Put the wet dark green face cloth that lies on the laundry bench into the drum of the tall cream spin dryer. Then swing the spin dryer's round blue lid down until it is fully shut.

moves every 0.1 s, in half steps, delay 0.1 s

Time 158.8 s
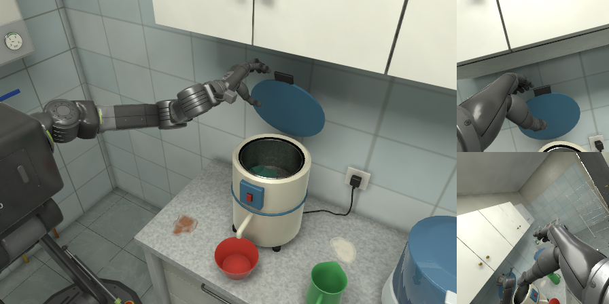C539 R388561357571510570570478432096t515488623i521606624m504606625r487607622l472604602e325617286 L519619476574556538480571432084t515503624i521404625m504404625r488404622l473405607e450658496

L499484498
L500490500499498496500
hold
hold
hold
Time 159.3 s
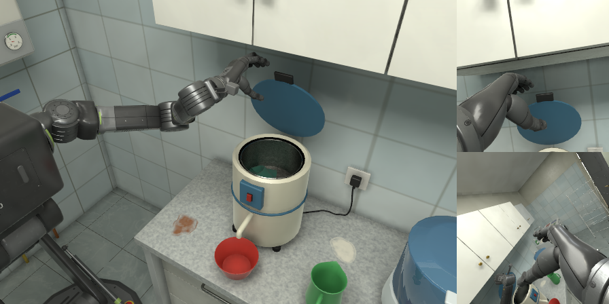C539 R388561357571510570570478432096t515488623i521606624m504606625r487607622l472604602e325617286 L519616476575554539486570430084t515503624i521404625m504404625r488404622l473405607e451657494

L507500504t500493500i500505500m500505500r500505500l500505502e498494507
L520500511
L535502521i500505500m500505500r500505500l500505502
L545506527t500494500i500505500m500505500r500505500l500505501
L549510532t500494500i500505500m500505500r500505500
L545514533t500494500i500505500m500505500r500505500l500503500
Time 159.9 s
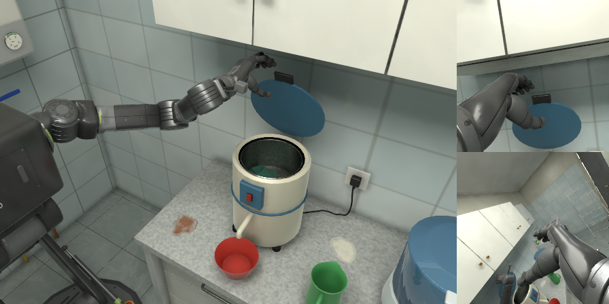C539 R388561357571510570570478432096t515488623i521606624m504606625r487607622l472604602e324617286 L527618480575554539486570430068t515494624i521411625m504411625r488411622l473413610e450657495

L538516533t500495500i500505500m500505500r500505500l500503500
L531516531t500495500i500505500m500505500r500505500l500504500
L524512525t500496500i500505500m500505500r500505500
L517508516t500496500i500505500m500505500r500505500l500503500
L508502508t500496500i500505500m500505500r500505500l500503500
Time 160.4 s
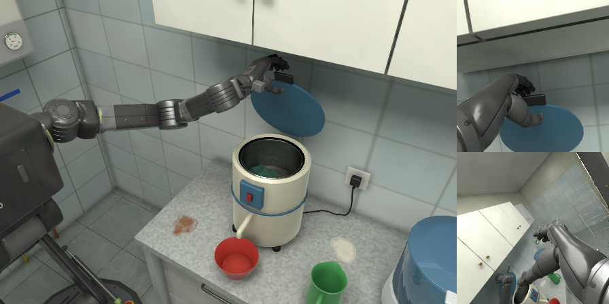C539 R388561357571510570570478432096t515488623i521606624m504606625r487607622l472604602e324617286 L536622488575554539486570430053t515487624i521419625m504418625r488418622l473418610e449658497

Lt500496500i500505500m500505500r500505500
Lt500496500i500505500m500505500r500505500l500503500
Lt500496500i500505500m500505500r500505500l500503500
Li500505500m500505500r500505500
Lt500497500i500505500m500505500r500505500l500503500
